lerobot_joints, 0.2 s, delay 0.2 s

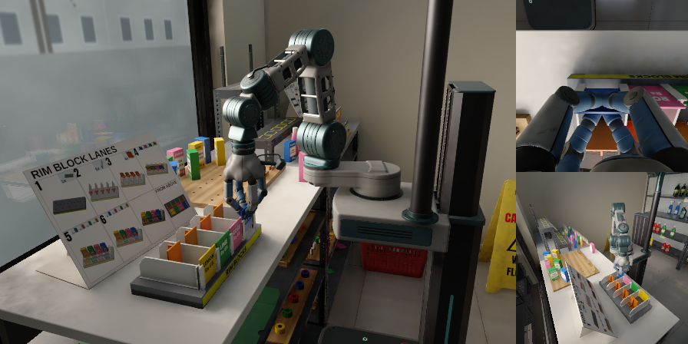R joints -10 -51 2 123 1 55 16, 371 287 968, 0 -2 -100, 72 69 -1, 3, tips 0 -10 157, 10 0 157, 0 12 157, -12 0 157. Torso joints 596. Base. Camera 5 1202 1395, 32 -89 -31, -94 -33 -4
{"j1.pos": -10.3, "j2.pos": -50.7, "j3.pos": 2.5, "j4.pos": 123.4, "j5.pos": 0.9, "j6.pos": 54.9, "j7.pos": 16.2, "grip.pos": 2, "thumb_x.pos": 0.0, "thumb_y.pos": -10.2, "thumb_z.pos": 156.5, "index_x.pos": 10.0, "index_y.pos": 0.0, "index_z.pos": 156.9, "middle_x.pos": 0.0, "middle_y.pos": 11.8, "middle_z.pos": 156.7, "ring_x.pos": -11.6, "ring_y.pos": 0.0, "ring_z.pos": 156.5, "t1.pos": 595.6, "forward.pos": 0.0, "left.pos": 0.0, "turn_left.pos": 0.0}

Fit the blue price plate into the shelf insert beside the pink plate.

{"j1.pos": -10.2, "j2.pos": -50.8, "j3.pos": 3.9, "j4.pos": 124.6, "j5.pos": 0.9, "j6.pos": 52.1, "j7.pos": 16.2, "grip.pos": 0, "thumb_x.pos": 0.0, "thumb_y.pos": 15.8, "thumb_z.pos": 139.4, "index_x.pos": -29.0, "index_y.pos": -2.0, "index_z.pos": 122.9, "middle_x.pos": -1.0, "middle_y.pos": -26.1, "middle_z.pos": 125.7, "ring_x.pos": 26.4, "ring_y.pos": -2.0, "ring_z.pos": 126.5, "t1.pos": 595.6, "forward.pos": 0.1, "left.pos": 0.0, "turn_left.pos": 0.0}
